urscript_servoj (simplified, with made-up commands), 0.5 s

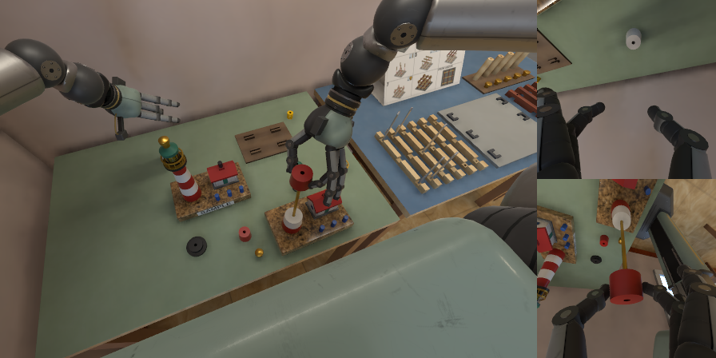R joints 122 67 -122 128 -60 36 -48, 363 -197 1099, -26 49 -83, -91 -42 3, 39, tips 0 -30 145, 23 78 145, 0 27 146, -23 78 145. L joints 90 29 -99 74 -49 -9 21, 763 116 1031, 51 -24 -83, 39 92 -2, 61, tips 0 40 145, 23 -98 133, 0 -39 147, -23 -95 135. Torso joints 818. Base. Head -21 57. Camera 121 -26 1531, 50 -19 -84, -36 -93 0
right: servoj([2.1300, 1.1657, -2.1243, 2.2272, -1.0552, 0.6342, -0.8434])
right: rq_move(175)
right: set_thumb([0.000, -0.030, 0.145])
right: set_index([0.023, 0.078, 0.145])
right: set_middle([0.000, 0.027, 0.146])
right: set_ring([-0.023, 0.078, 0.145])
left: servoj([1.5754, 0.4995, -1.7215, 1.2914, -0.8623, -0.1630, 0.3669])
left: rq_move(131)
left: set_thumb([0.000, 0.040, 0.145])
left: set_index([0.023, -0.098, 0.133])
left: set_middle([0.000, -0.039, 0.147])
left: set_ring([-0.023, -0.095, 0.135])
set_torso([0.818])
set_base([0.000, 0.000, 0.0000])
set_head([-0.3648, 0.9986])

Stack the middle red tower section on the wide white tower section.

right: servoj([1.9186, 1.1287, -2.1855, 2.1650, -0.9351, 0.4656, -0.9480])
right: rq_move(205)
right: set_thumb([0.000, -0.012, 0.140])
right: set_index([0.023, 0.077, 0.145])
right: set_middle([0.000, 0.003, 0.138])
left: rq_move(132)
left: set_index([0.023, -0.102, 0.130])
left: set_ring([-0.023, -0.100, 0.132])
